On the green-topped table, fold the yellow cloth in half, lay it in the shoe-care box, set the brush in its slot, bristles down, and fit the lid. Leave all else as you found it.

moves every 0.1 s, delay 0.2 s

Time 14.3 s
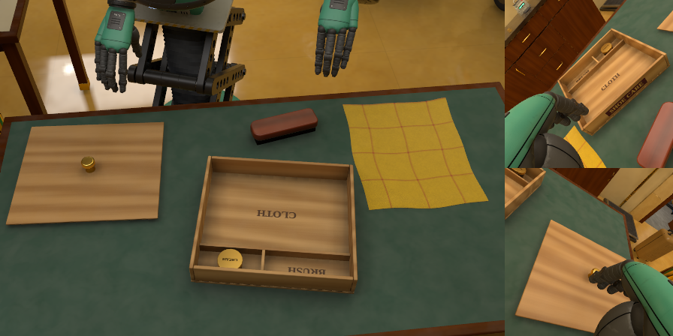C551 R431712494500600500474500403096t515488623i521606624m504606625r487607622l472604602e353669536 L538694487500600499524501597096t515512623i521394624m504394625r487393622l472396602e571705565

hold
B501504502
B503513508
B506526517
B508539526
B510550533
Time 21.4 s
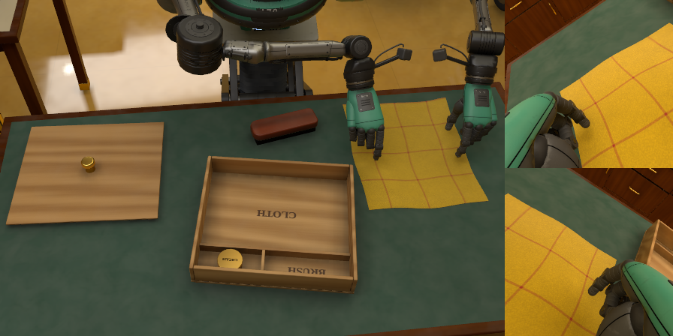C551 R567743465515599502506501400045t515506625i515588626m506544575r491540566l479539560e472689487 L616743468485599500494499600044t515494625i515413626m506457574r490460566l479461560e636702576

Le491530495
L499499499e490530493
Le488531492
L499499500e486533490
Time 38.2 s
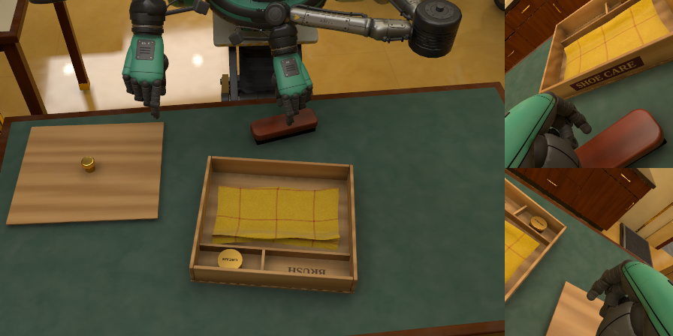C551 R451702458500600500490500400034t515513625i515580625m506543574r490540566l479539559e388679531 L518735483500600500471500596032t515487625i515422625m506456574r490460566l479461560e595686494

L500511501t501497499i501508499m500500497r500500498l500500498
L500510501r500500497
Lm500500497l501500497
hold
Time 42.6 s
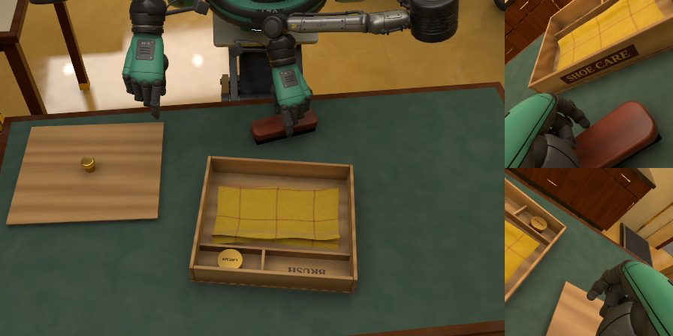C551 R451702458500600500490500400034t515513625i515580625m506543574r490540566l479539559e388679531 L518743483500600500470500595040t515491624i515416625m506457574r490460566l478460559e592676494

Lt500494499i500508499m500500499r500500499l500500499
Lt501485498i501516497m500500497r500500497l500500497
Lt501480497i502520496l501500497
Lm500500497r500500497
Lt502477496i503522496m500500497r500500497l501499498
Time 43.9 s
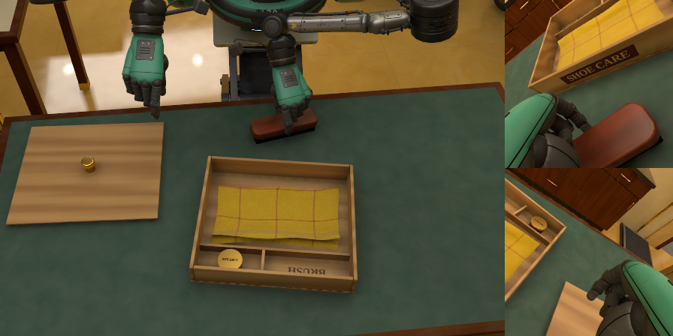C551 R451702458500600500490500400034t515513625i515580625m506543574r490540566l479539559e388679531 L518742483500600500470500595030t515485624i515424625m506456565r490459558l478459552e592676494

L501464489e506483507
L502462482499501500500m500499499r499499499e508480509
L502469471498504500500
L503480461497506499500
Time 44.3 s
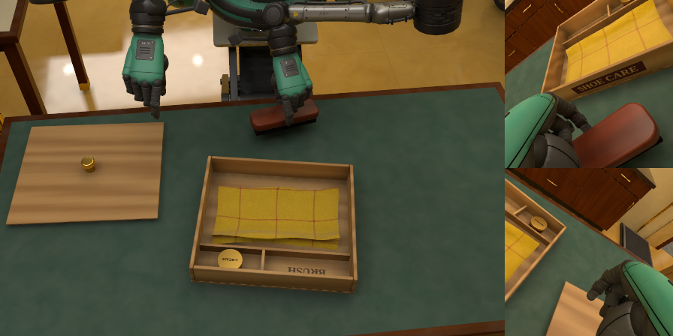C551 R451702458500600500490500400034t515513625i515580625m506543574r490540566l479539559e388679531 L518732481500600500470500595030t515485624i515424625m506456563r490458557l478458551e594671496

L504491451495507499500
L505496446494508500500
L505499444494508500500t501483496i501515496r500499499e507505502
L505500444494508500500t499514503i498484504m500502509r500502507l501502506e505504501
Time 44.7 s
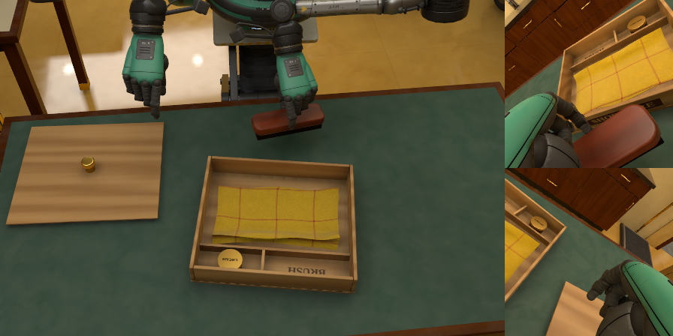C551 R451702458500600500490500400034t515513625i515580625m506543574r490540566l479539559e388678531 L519723466501600496477504597017t516476623i516434624m506455562r490458556l478458551e598668498

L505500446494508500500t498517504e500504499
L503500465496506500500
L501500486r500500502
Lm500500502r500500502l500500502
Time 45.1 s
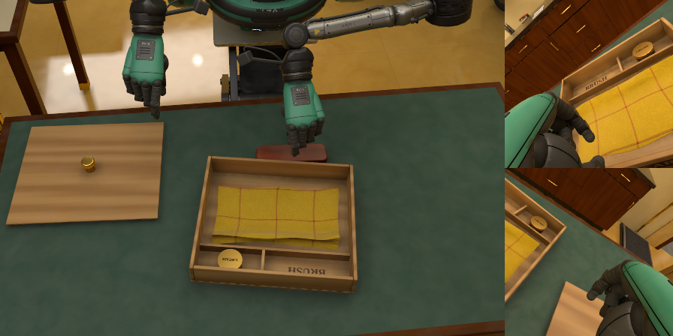C551 R451702458500600500490500401034t515513625i515580625m506543574r490540566l479539559e388679531 L520722443500599489488511599015t516474624i516432625m506457569r490460562l479460556e599670498

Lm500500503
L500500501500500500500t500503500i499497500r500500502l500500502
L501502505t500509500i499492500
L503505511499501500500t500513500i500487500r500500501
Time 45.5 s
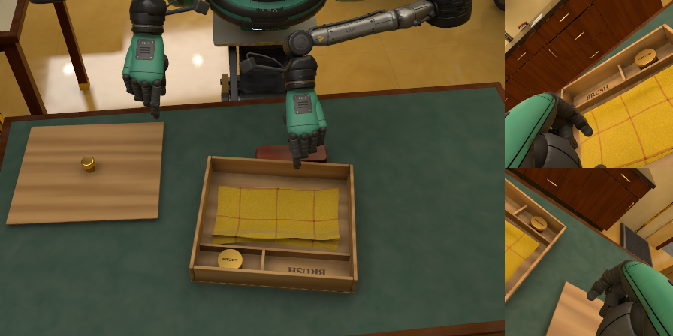C551 R451702458500600500490500400034t515513625i515580625m506543574r490540566l479539559e388678531 L521722439500599487490513599022t515479624i515427625m506457572r490460564l479460558e599671498

L505510519498502499500
L506513525498502499500
L506515529497503499500
L507516530497503500500e512504508
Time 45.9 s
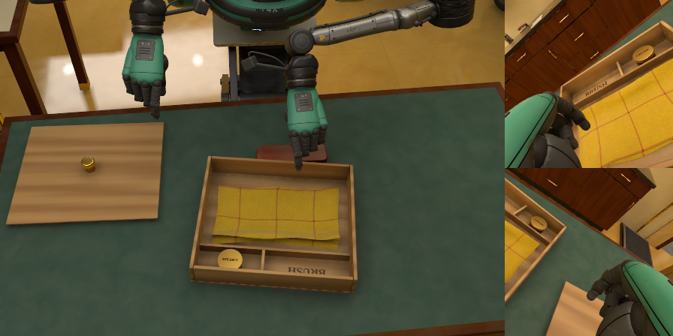C551 R451702458500600500490500400034t515513625i515580625m506543574r490540566l479539559e388678531 L522724443500599486492514599040t515491624i515415625m506457574r490460566l478460559e602671499

L507516529498502500500
L506514526498502499500
L504510520
L503507513499501500500
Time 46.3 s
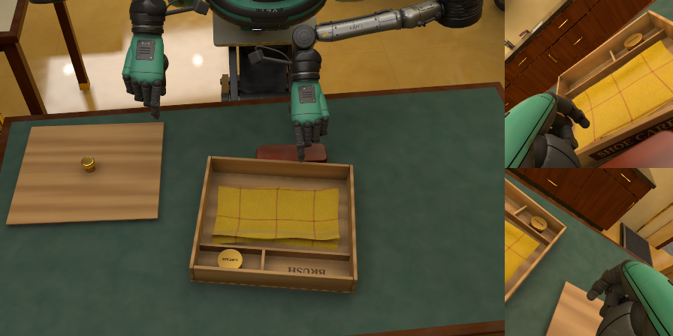C551 R451702458500600500490500400034t515513625i515580625m506543574r490540566l479539559e388678531 L524730453500598482495518598043t515493624i515414625m506457574r490460566l478460559e607673502

hold
L501501502
hold
hold
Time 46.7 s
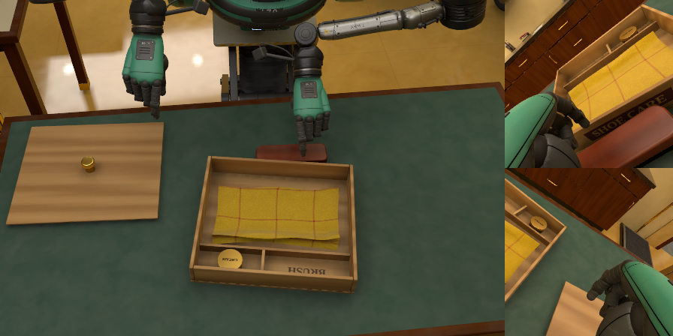C551 R451702458500600500490500401034t515513625i515580625m506543574r490540566l479539559e388678531 L526734460500598480497520598043t515493624i515413625m506457574r490460566l478460559e609675503

L500504499500500499500
L500510499
L500515499
L500516500
L500516500e497505497
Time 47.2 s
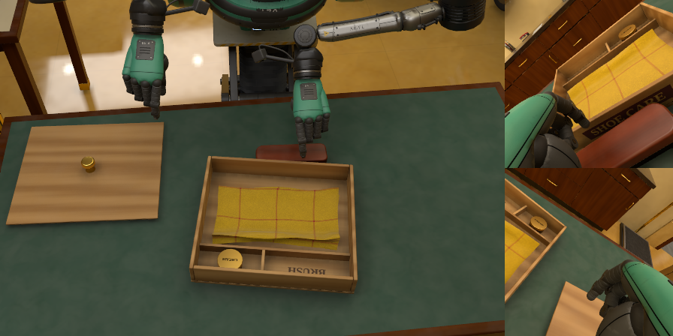C551 R451702458500600500490500401034t515513625i515580625m506543574r490540566l479539559e388678531 L526736460501598480497520598043t515493624i515413625m506457574r490460566l478460559e609676503

L500514501
L500510503
L499506505
L498503509
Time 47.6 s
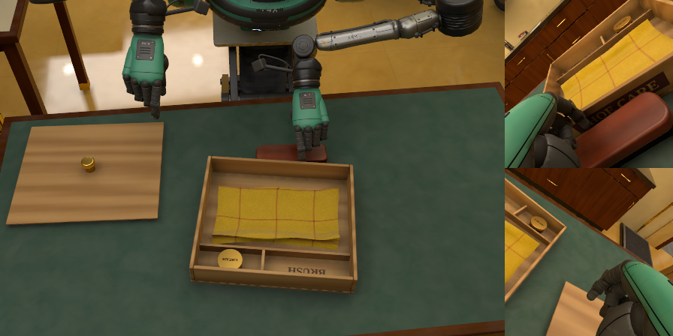C551 R451702458500600500490500401034t515513625i515580625m506543574r490540566l479539559e388679531 L526742460501598480497520598042t515493624i515414625m506457574r490460566l478460559e608679502

L498501511
L498500512
L498500510i500502501
hold
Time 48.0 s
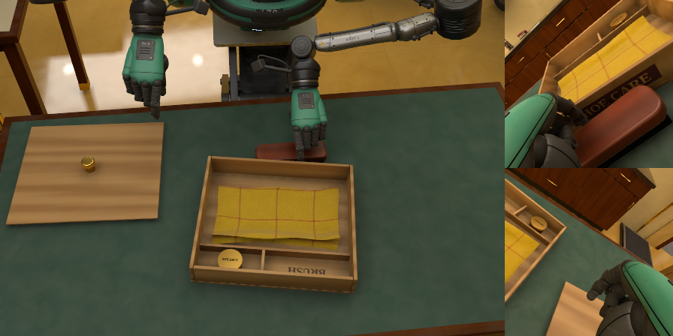C551 R451702458500600500490500400034t515513625i515580625m506543574r490540566l479539559e388679531 L526744463501598480497520598043t515493624i515412625m506457574r490460566l478460559e607680501

Li500503500
Li500503500
hold
hold
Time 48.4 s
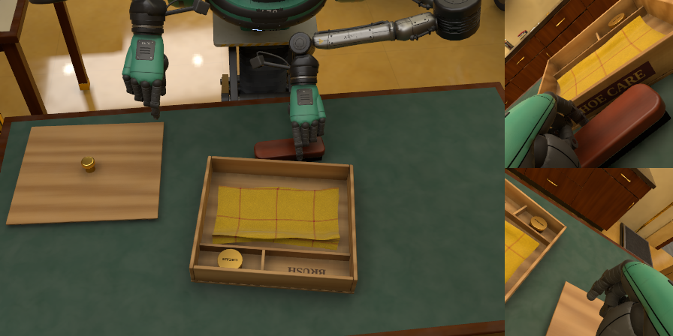C551 R451702458500600500490500400034t515513625i515580625m506543574r490540566l479539559e388679531 L525744465501598480497520598043t515493624i515413626m506457574r490460566l478460559e607680501

Li500499500
L500499500501500500500
L499499499502499500500
L497498497503498500500
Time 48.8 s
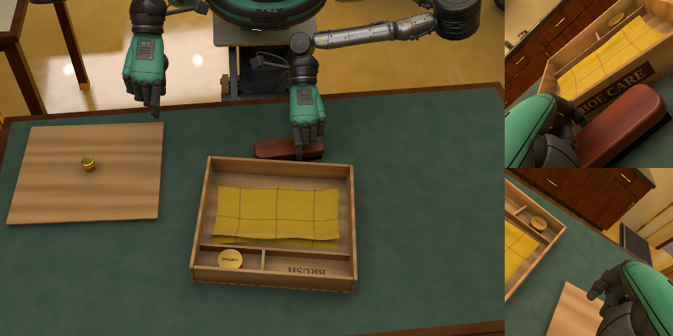C551 R451702458500600500490500400034t515513625i515580625m506543574r490540566l479539559e388679531 L525744466501598480497520598042t515493624i515414626m506457574r490460566l478460559e607680501

L495498495506496501500
L493498494509495501500
L490498494511494501500e487496492
L490498496510494501500
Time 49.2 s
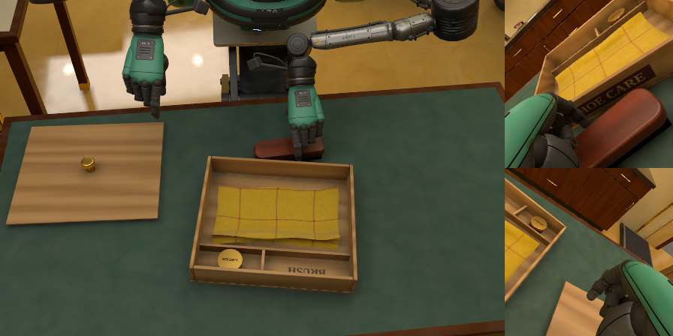C551 R451702458500600500490500401034t515513625i515580625m506543574r490540566l479539559e388679531 L524744464501599487493513599043t515493624i515414626m506457574r490460566l478460559e605680500

L491497497507495501500
L495499499505497501500
hold
hold
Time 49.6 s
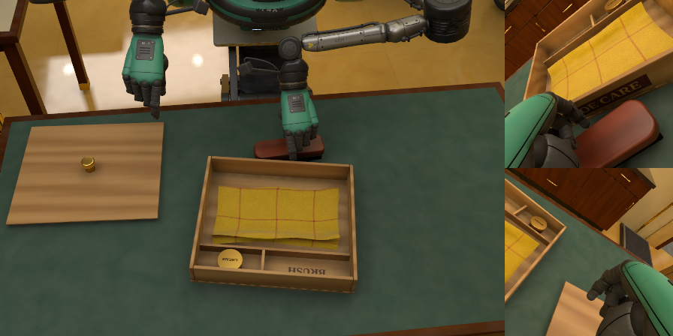C551 R451702458500600500490500400034t515513625i515580625m506543574r490540566l479539559e388678531 L520743463500600499485501599043t515493624i515414626m506457574r490460566l478460559e600679497

hold
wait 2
L501500500
hold
hold
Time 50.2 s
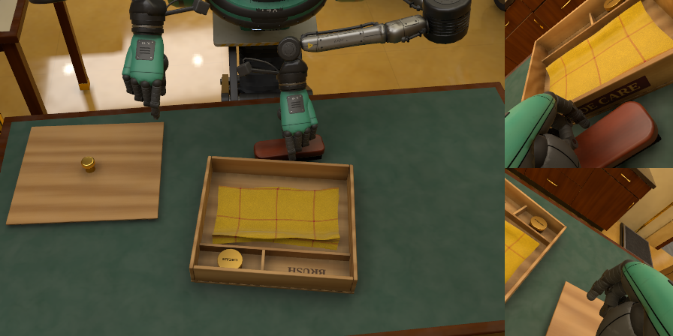C551 R451702458500600500490500400034t515513625i515580625m506543574r490540566l479539559e388678531 L520743463500600500485500599043t515493624i515414626m506457574r490460566l478460559e600679497

hold
Lt500495500i500505500
Lt500489500i500510500
Lt500489500i500511500
Lt500490500i500506500
Lt501495499i501507499m500500499
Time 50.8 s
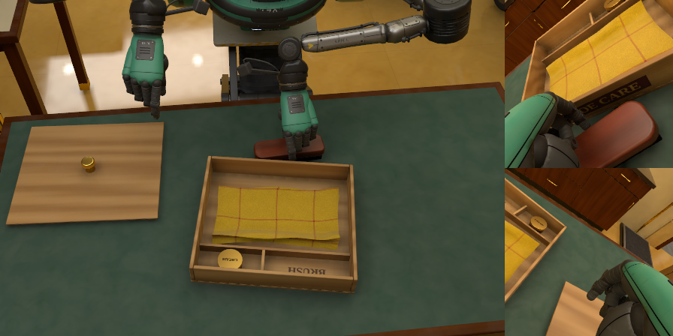C551 R451702458500600500490500401034t515513625i515580625m506543574r490540566l479539559e388678531 L520743463500600500485500599036t515488624i515419626m506457574r490460566l478460559e600679497

L500500500t501484498i502517497m500500497r500500497l501500498
Lt502474494i503528493
Lt502473494m500500497r500500497l501500497
Lt502470493i503530492m500500497r500500497
Lm500500497l500500498
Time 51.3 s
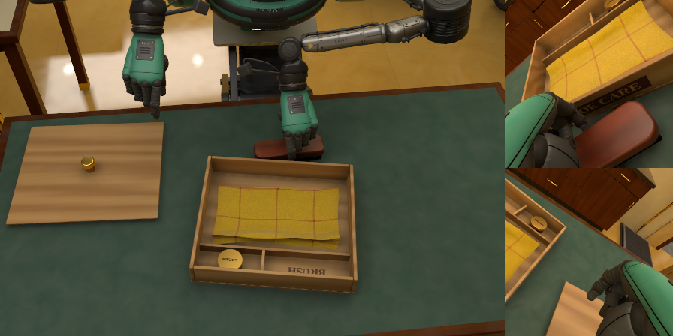C551 R451702458500600500490500401034t515513625i515580625m506543574r490540566l479539559e388678531 L520743463500600500485500599030t515484624i515423625m506457572r490460564l479460558e600679497

Lm500500497r500500497l500500498
Lm500500497l500500498
Lm500500497r500499497l500499498
L500499501
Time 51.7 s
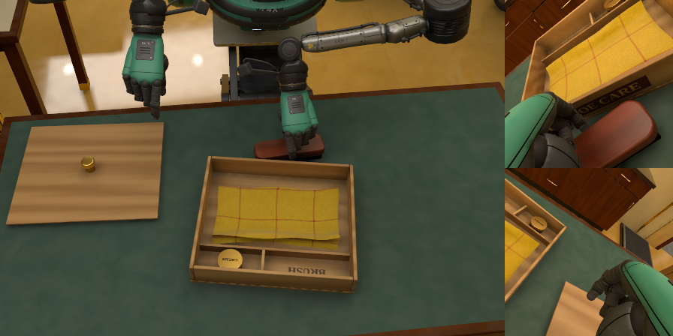C551 R451702458500600500490500400034t515513625i515580625m506543574r490540566l479539559e388678531 L520743463500600500485500599029t515484624i514423625m506456567r490460560l479460555e600679497

L500496501m500499497r500499498l500499498
L500491501
L500481501
L500471502m500499499r500499499l500499499
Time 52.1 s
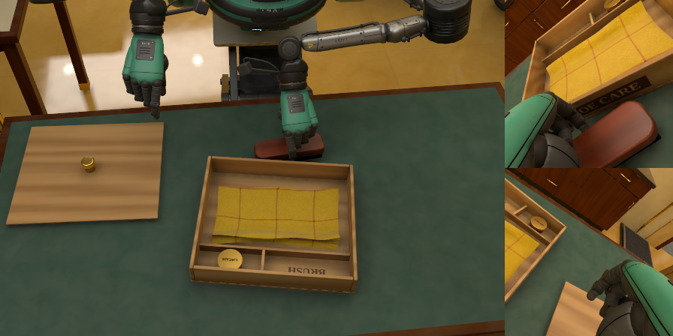C551 R451702458500600500490500400034t515513625i515580625m506543574r490540566l479539559e388678531 L520742463500600501485499599030t515484625i514423625m506456564r490459558l478459552e600679497

L500462500e501482504
L500460496499501500500e501480505
L501466484498502499500t501470492r500499499e501484504
L502476472497504499500e502491503
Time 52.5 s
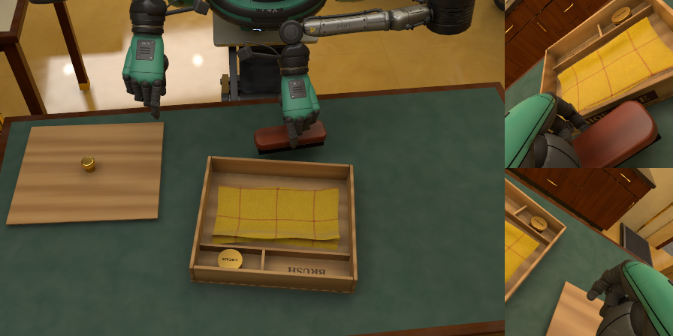C551 R451702458500600500490500401034t515513625i515580625m506543574r490540566l479539559e388679531 L520731464500600500485500599030t515484625i514424625m506455562r490458556l478458551e601675498

L503488459495505500500e501498501
L504495450494506500500
L504499446493507500500
L504500445493508500500
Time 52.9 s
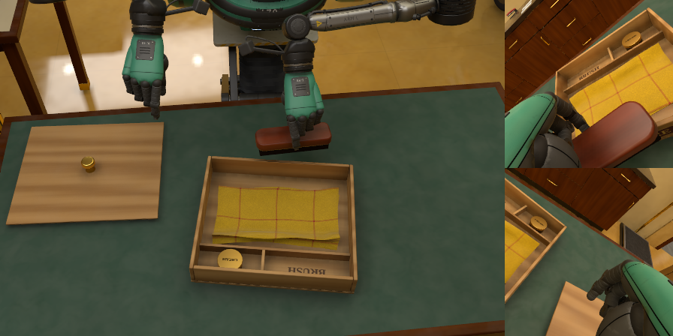C551 R451702458500600500490500401034t515513625i515580625m506543574r490540566l479539559e388679531 L521722451500600495491505599030t514484624i514423625m506455562r490457556l478458551e601670500

L504500444492508500500e494507495
L505501444492507500500e492507494
L505500444492507500500e489505493
L504501445493507500500
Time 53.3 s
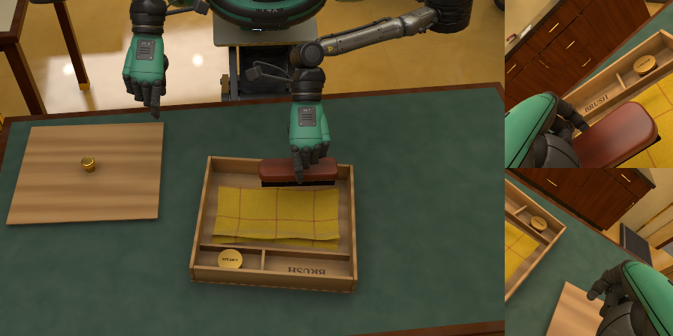C551 R451702458500600500490500401034t515513625i515580625m506543574r490540566l479539559e388678531 L522722428500599486501514599030t514484624i514423625m506455562r490457556l478458551e600674498

L504501446493506500500
L504504448494505500500
L504506452495504500500t501471493i505529492
L503507458e475508490
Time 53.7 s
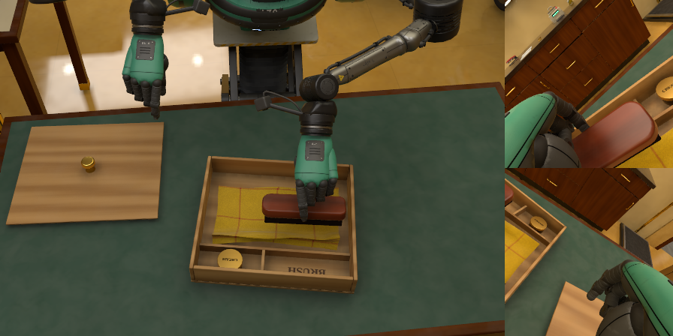C551 R451702458500600500490500401034t515513625i515580625m506543574r490540566l479539559e388679531 L523722406499598478510522597030t514484624i514423625m506455562r490457556l478458551e594677495

L502507470
L501504481
L500503491
hold
